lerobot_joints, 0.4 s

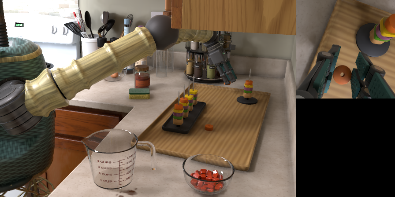R joints 116 5 56 62 98 77 93, 995 -4 999, 38 -34 -86, -67 -74 0, 29. Torso joints 521. Base. Camera 76 -1314 1490, 34 87 -36, 93 -37 0
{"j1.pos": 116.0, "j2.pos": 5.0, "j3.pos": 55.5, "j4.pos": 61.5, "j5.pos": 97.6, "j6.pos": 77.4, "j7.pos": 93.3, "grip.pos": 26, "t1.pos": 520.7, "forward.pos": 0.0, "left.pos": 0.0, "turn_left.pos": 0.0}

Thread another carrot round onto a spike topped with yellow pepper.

{"j1.pos": 123.5, "j2.pos": 13.7, "j3.pos": 55.3, "j4.pos": 77.8, "j5.pos": 97.5, "j6.pos": 78.2, "j7.pos": 98.5, "grip.pos": 22, "t1.pos": 520.6, "forward.pos": 0.3, "left.pos": 0.0, "turn_left.pos": 0.0}
